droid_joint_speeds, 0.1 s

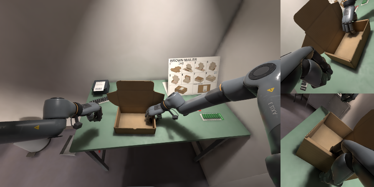R joints 90 49 -135 92 16 20 57, 517 -91 24, 0 0 -100, 9 100 0, 28, tips 17 24 123, 26 69 124, 6 69 124, -15 69 120. L joints 92 101 -127 140 34 -23 55, 448 223 151, 0 0 -100, -84 55 0, 0, tips 14 -43 121, 24 -50 124, 6 -51 124, -13 -52 121. Torso joints 717. Base. Head -1 45. Camera 131 -1 655, 71 -1 -70, -1 -100 0

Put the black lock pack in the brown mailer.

[-0.01, 0.00, 0.00, -0.02, 0.00, 0.02, -0.01, 0.71, 0.000, 0.000, 0.000, 0.000, 0.000, 0.000, 0.000, 0.000, 0.000, 0.000, 0.000, 0.000, -0.01, 0.06, 0.05, -0.02, 0.24, 0.01, -0.26, 1.00, -0.007, 0.068, 0.025, 0.005, -0.039, 0.020, 0.000, -0.027, 0.011, 0.000, 0.000, 0.000, 0.001, 0.000, 0.000, 0.00, 0.00, 0.00]
